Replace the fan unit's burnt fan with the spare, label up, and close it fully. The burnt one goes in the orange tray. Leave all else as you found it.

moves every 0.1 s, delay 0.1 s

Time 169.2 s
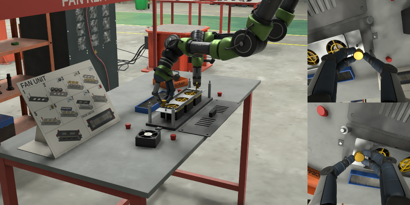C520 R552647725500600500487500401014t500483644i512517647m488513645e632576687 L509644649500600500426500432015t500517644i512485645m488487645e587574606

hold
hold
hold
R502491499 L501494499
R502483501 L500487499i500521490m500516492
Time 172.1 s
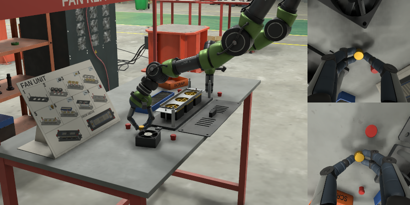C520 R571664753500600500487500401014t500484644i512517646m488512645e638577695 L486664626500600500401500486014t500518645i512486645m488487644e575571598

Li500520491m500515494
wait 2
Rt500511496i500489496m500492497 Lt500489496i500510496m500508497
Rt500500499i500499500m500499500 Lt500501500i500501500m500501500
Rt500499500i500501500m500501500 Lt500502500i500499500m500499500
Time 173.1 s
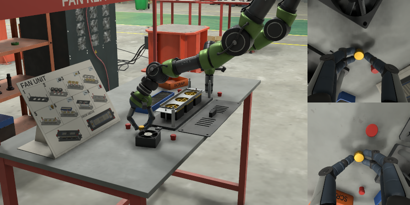C520 R570665753500600500487500401020t500480644i512520647m488515645e638577695 L486665626500600500401500486021t500522645i512483645m488484644e575571598

Rt500491501m500513501 Lt500508500i500490501m500488501
Ri500505500m500507501 Lm500493501
Lm500497501
R500494500 L501494500i500499500
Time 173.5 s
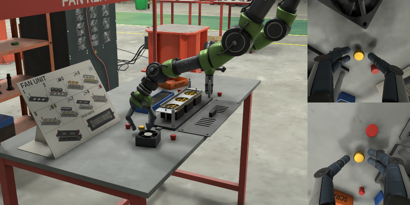C520 R570665753500600500487500401043t500470645i512530647m488529646e638577695 L486665626500600500401500486042t500531645i512472646m488472646e575572597

R500485500 L501485500i500499500
R501478499 L501478500m500499500
R501476499 L501476499
R502481499 L502481499
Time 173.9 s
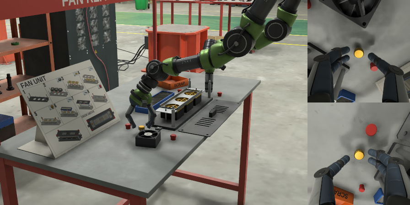C520 R570661754500600501487500401043t500470645i512530647m488530647e639577694 L485661626500600500401500486043t500531645i512471646m488471646e577573597

L501488499
hold
hold
R500499500
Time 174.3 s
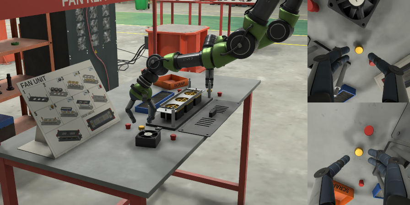C520 R571657753500600501487500401043t500470645i512530647m488530647e641578693 L486656626500600500401500486044t500531645i512471646m488470646e579574596

hold
hold
hold
L501499500
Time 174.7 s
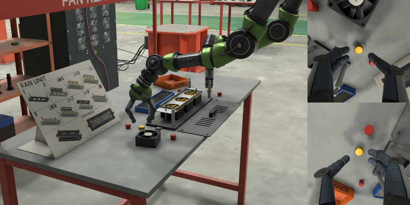C520 R570657753500600500487500401043t500470645i512530647m488530647e641578694 L486656626500600500401500486044t500531645i512471646m488470646e579574596

L500500500
hold
hold
L501499500
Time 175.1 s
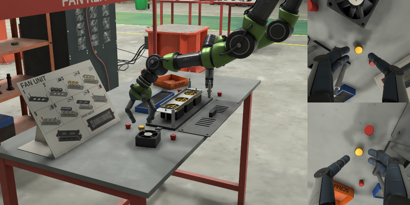C520 R570657753500600500487500401043t500470645i512530647m488530647e641578694 L485657626500600500401500486044t500531645i512471646m488470646e579573596

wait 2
R501490499t500491500i500508500m500509500 L504496497500499500500
R501479499t500483500i500517500m500517500 L507493494500498500500
R500462499500499500500t500476500i500524500m500524500 L510490490500496500500
R499451496500498500500t500476500i500524500m500524500 L512489488500495500500
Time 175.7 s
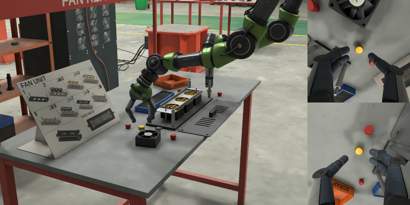C520 R570654753500600501487500401057t500462645i512536647m488536647e641578693 L486656626500600500401500485044t500531645i512471646m488470646e580574595

R492448484500492500500t500484500 L516485485500493500500
R484453469500484500500 L519482482500491500500
R473468453500475499500 L522478479500489500500
R467483442500470499500 L524476477500488500500
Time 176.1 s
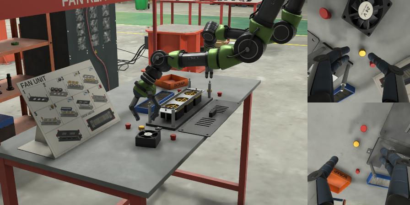C520 R568638749499600501495501400102t500440645i512559647m488559647e644579690 L491651621500600500402500478044t500531645i512471646m488470646e586577592

R462494435500466499500 L525475476500488500500
R460498433499465500500 L526475475499488500500
R460499432499464500500 L526475475499488500500
R460499432499464501500 L526475476500487499500
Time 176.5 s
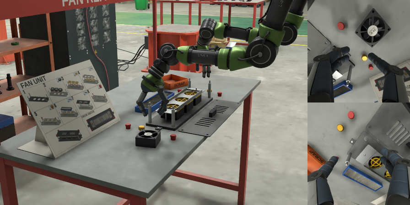C520 R556634729501600501531501405104t500439645i512560647m488560647e644580685 L499643613500600501406500465044t500531645i512470646m488470646e596580588

R460500432499464501500 L525476476500488499500
R460500433499464501500 L524477477500488499500
R460500433499465500500 L522479479499489500500
R462503436500466500500 L520480482500490500500
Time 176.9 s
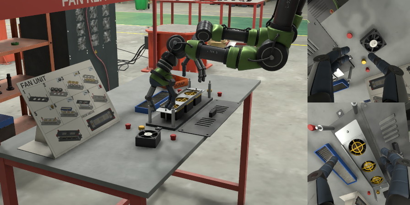C520 R543634707500600501567500425104t500439645i512560647m488560647e640579681 L507636606500600501412500452044t500531645i512470646m488470646e604582584

R470516449499473501500 L518483484500492500500
R480532466499482501500 L515485486500493499500
R490541483499491501500 L513489489499495499500
R496541493 L510490492499496500500
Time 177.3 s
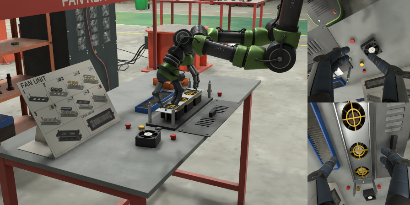C520 R532639688501600501587500451104t500439645i512560647m488560647e634577678 L513630600500600501418500443044t500531645i512470646m488470646e609583582

R500533498 L509492494499497500500
R502524500 L507493495500497500500
R502513500 L506495496
hold
